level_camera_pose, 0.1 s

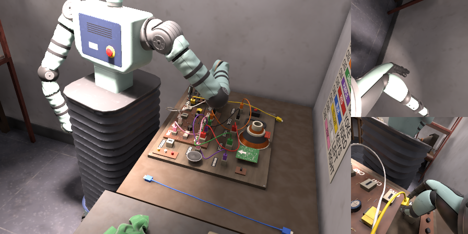R 121 752 1256, -15 93 -32, -93 -2 37, 8, tips 13 25 105, 13 55 106, 6 37 55. L -453 904 1401, 52 -34 78, 35 -74 -57, 81, tips 13 10 103, 18 -89 104, 3 -90 105. Base. Camera 1613, 2 56 82, 100 -4 0
R530688564485593468407498537008t500500500i500500500m500500500 L387726600552466578535426443081t500500500i500500500m500500500 B500500500

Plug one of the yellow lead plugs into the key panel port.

R531688566488596475407498537001t501509498i501491498m500500499 L387726600552465578535426443081
